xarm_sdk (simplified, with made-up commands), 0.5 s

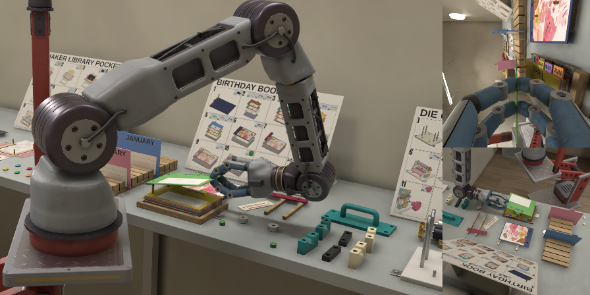R 619 321 89, -78 61 -18, 13 -11 -98, 0, tips 19 -5 146, 18 6 146, -18 6 146, -18 -6 146. Base. Camera 326 -1056 557, 20 94 -27, 98 -19 6
arm.set_servo_cartesian([618.7, 321.3, 89.3, -100.1, 0.5, 51.9])
arm.set_gripper_position(0)
arm.move_thumb(18.5, -5.1, 145.8)
arm.move_index(18.4, 6.4, 145.7)
arm.move_middle(-18.4, 5.9, 146.1)
arm.move_ring(-18.4, -5.7, 145.6)
base.move(0.0, 0.0, 0.0)

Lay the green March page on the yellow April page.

arm.set_servo_cartesian([616.8, 320.7, 86.2, -100.1, 0.5, 51.9])
arm.set_gripper_position(2)
arm.move_thumb(18.3, 24.8, 124.3)
arm.move_index(17.4, -33.6, 112.7)
arm.move_middle(-19.4, -36.1, 114.1)
arm.move_ring(-19.4, 34.3, 114.6)
base.move(-0.1, 0.2, 0.0)
